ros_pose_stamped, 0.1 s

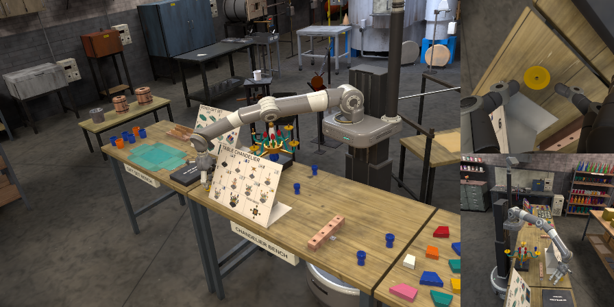R 692 -415 906, 0 1 -100, -64 -77 -1, 61, tips 0 -43 168, 30 125 157, 0 41 171, -30 125 157. Base. Camera 1356 1207 1958, -40 -79 -46, -85 51 -14
pose: {position: {x: 0.6924, y: -0.4153, z: 0.9060}, orientation: {x: -0.940, y: 0.342, z: -0.001, w: 0.003}}
gripper: {position: 0.0612}
thumb: {thumb_x: 0.0000, thumb_y: -0.0432, thumb_z: 0.1684}
index: {index_x: 0.0303, index_y: 0.1249, index_z: 0.1567}
middle: {middle_x: 0.0000, middle_y: 0.0413, middle_z: 0.1706}
ring: {ring_x: -0.0303, ring_y: 0.1250, ring_z: 0.1567}
base: {forward: 0.0000, left: 0.0000, turn_left: 0.000}

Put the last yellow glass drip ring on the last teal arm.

pose: {position: {x: 0.6925, y: -0.4153, z: 0.9009}, orientation: {x: -0.940, y: 0.342, z: -0.001, w: 0.003}}
gripper: {position: 0.0619}
thumb: {thumb_x: 0.0000, thumb_y: -0.0434, thumb_z: 0.1682}
index: {index_x: 0.0303, index_y: 0.1243, index_z: 0.1571}
middle: {middle_x: 0.0000, middle_y: 0.0412, middle_z: 0.1705}
ring: {ring_x: -0.0303, ring_y: 0.1251, ring_z: 0.1570}
base: {forward: -0.0001, left: 0.0000, turn_left: 0.000}
